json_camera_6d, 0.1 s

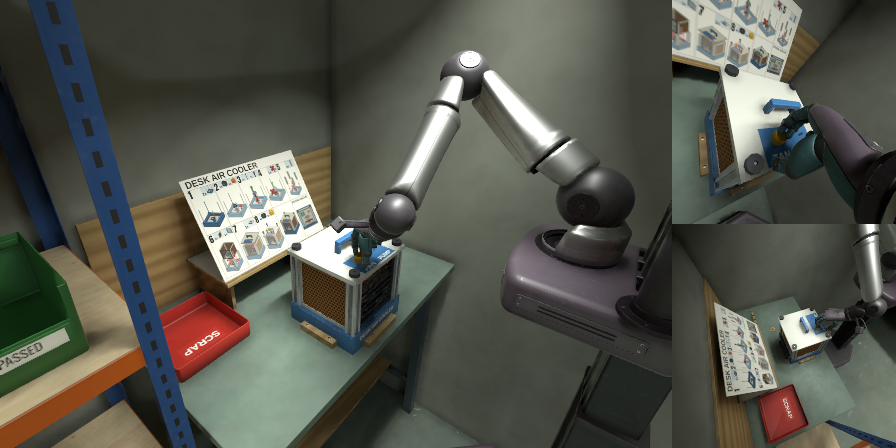R 63 81 880, -6 80 59, -18 -59 78, 38, tips 15 21 124, 24 74 125, 6 74 124, -10 40 66, -21 39 60. Base. Camera 735, 1 -89 -46
{"arm": {"position": [0.063, 0.081, 0.880], "rotation": [-0.982, 0.061, -0.178, -0.179, -0.593, 0.785], "gripper": 0.038, "thumb": [0.015, 0.021, 0.124], "index": [0.024, 0.074, 0.125], "middle": [0.006, 0.074, 0.124], "ring": [-0.010, 0.040, 0.066], "little": [-0.021, 0.039, 0.060]}, "base": [0.000, 0.000, 0.000]}

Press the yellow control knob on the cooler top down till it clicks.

{"arm": {"position": [0.066, 0.096, 0.885], "rotation": [-0.983, 0.072, -0.170, -0.181, -0.555, 0.812], "gripper": 0.038, "thumb": [0.015, 0.019, 0.124], "index": [0.023, 0.073, 0.126], "middle": [0.007, 0.074, 0.127], "ring": [-0.010, 0.040, 0.066], "little": [-0.022, 0.039, 0.059]}, "base": [0.000, 0.000, 0.000]}
